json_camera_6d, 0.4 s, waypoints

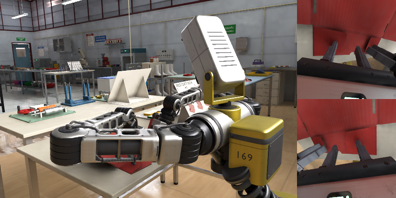R 31 215 1044, -34 94 -4, 65 26 72, 50. L -42 230 970, 21 82 53, 62 -54 58, 49. Base. Camera 432, -3 -98 -18
{"right": {"position": [0.031, 0.215, 1.044], "rotation": [-0.684, -0.215, 0.697, 0.647, 0.262, 0.716], "gripper": 0.050}, "left": {"position": [-0.042, 0.230, 0.970], "rotation": [-0.759, -0.203, 0.618, 0.615, -0.535, 0.579], "gripper": 0.049}, "base": [0.000, 0.000, 0.000]}

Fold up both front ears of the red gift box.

{"right": {"position": [0.036, 0.192, 1.047], "rotation": [-0.691, -0.236, 0.683, 0.673, 0.132, 0.727], "gripper": 0.051}, "left": {"position": [-0.049, 0.210, 0.959], "rotation": [-0.750, -0.220, 0.624, 0.651, -0.417, 0.634], "gripper": 0.050}, "base": [0.000, 0.000, 0.000]}
